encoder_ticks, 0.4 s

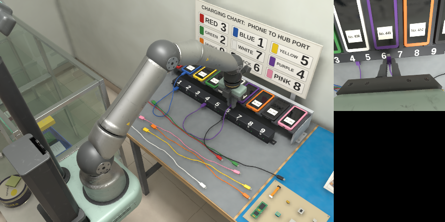R joints 7 44 0 83 1 48 -8, 656 -75 923, 9 0 -100, 0 -100 0, 11. Torso joints 535. Base. Camera -172 -628 1879, 45 54 -71, 72 -69 -7
2128,2550,2047,2991,2058,2597,1960,11,535,0,0,2048

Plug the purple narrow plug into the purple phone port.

2124,2564,2047,2967,2058,2602,1964,0,535,0,0,2048
